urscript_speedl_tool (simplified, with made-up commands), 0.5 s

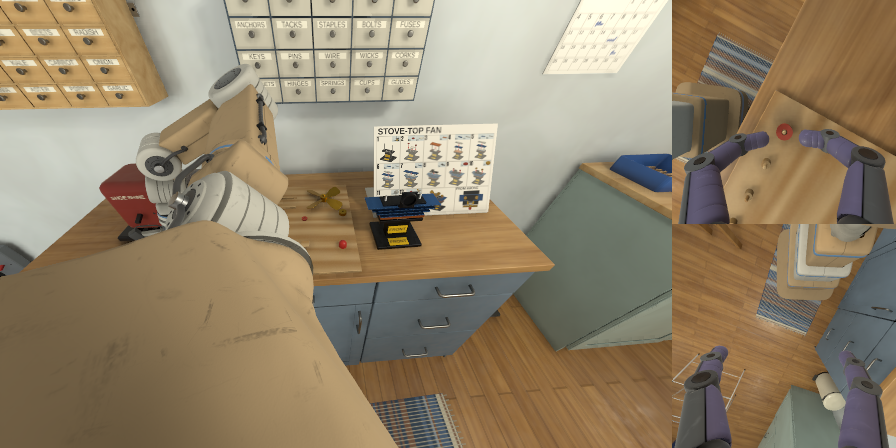R 330 266 -132, 0 100 0, -42 0 91, 126, tips 0 -74 146, 0 74 147. L -409 492 374, -21 97 -15, -57 0 82, 30, tips 0 24 130, 0 -23 131. Base. Head 65 42. Camera 521, 0 67 74, 100 0 0

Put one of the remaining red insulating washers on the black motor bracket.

right: speedl(in_tool([0.000, 0.000, 0.000, 0.00, 0.00, 0.00]), a=5)
right: rq_move(0)
right: set_thumb([0.000, 0.000, 0.000])
right: set_index([0.000, 0.000, 0.000])
left: speedl(in_tool([-0.003, -0.001, 0.025, 0.00, 0.00, 0.00]), a=5)
left: rq_move(193)
left: set_thumb([0.000, 0.000, 0.000])
left: set_index([0.000, 0.000, 0.000])
set_base([0.000, 0.000, 0.000])
set_head([0.00, 0.00])
